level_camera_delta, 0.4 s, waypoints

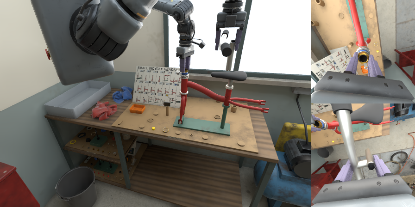R 274 159 695, 0 100 0, 95 -1 -33, 61. L 143 311 899, 0 100 0, -70 0 -72, 31. Base. Camera 698, -3 50 86, 100 6 0

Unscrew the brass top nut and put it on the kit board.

R501498501500500500490 L501499501500403500469 B500500500
